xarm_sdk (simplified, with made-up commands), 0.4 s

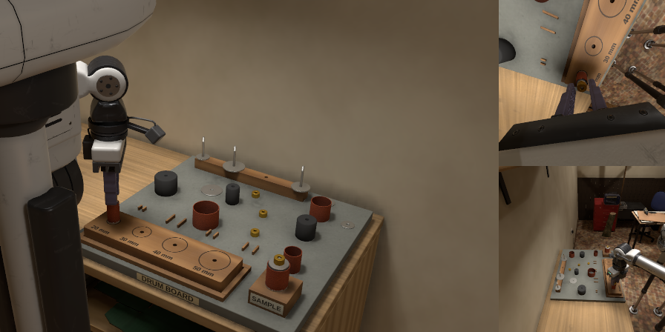R 534 124 915, 0 1 -100, -84 -55 0, 26. Base. Camera -163 -486 1455, 80 38 -46, 46 -89 7
arm.set_servo_cartesian([534.1, 123.9, 914.7, -179.9, 0.4, -56.9])
arm.set_gripper_position(200)
base.move(0.0, 0.0, 0.0)

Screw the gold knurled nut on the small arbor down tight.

arm.set_servo_cartesian([534.2, 123.9, 914.7, -180.0, 0.0, -3.5])
base.move(-0.2, -0.1, 0.0)
